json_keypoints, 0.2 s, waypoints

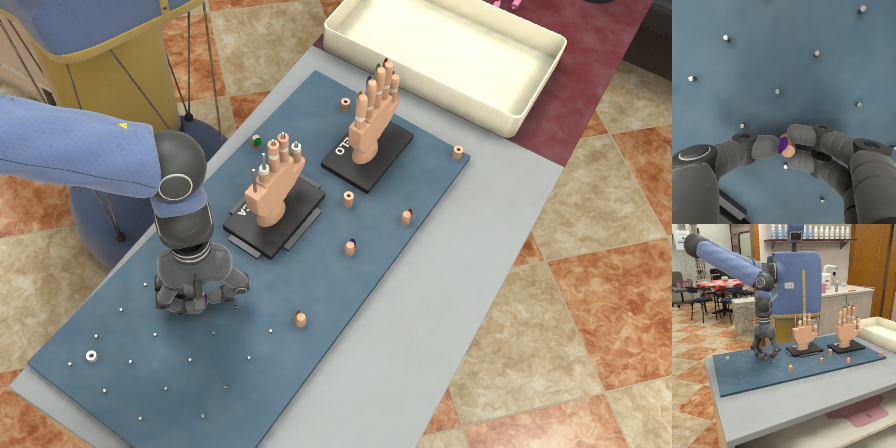R 741 -232 25, 1 0 -100, -51 -86 0, 7, tips 0 -16 158, 15 12 159, -15 14 160. Camera 1225 -416 1101, -37 36 -85, 63 78 6
{"arm": {"points": [740.1, -231.6, 144.6, 748.3, -220.4, 24.6, 734.7, -243.6, 24.5], "thumb": [0.0, -16.1, 157.7], "index": [15.2, 12.4, 159.5], "middle": [-15.2, 14.3, 159.7]}}

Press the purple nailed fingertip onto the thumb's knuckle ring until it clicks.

{"arm": {"points": [731.3, -221.8, 169.0, 738.8, -214.3, 49.0, 726.4, -230.0, 48.9], "thumb": [0.0, -8.8, 154.0], "index": [15.2, 6.7, 156.6], "middle": [-15.2, 7.6, 156.6]}}
